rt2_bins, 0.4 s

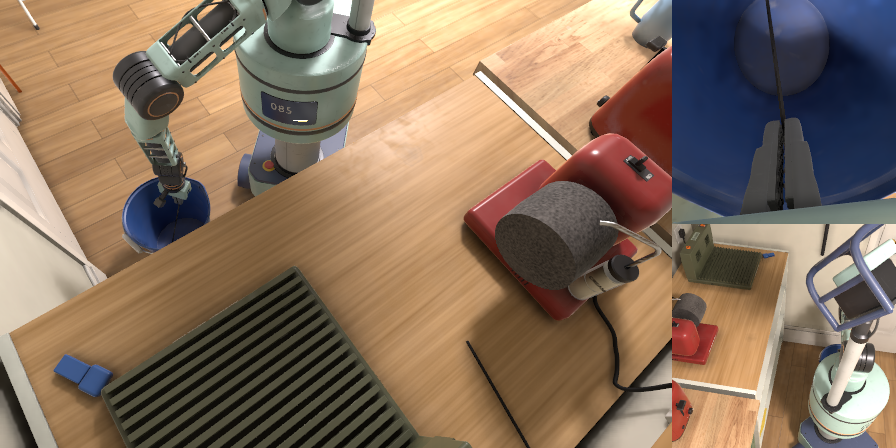R 274 -355 238, 7 -7 -100, -9 -99 7, 2. Camera 872 142 1516, -44 3 -90, -15 98 10

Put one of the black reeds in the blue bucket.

0 126 129 94 125 160 126 255
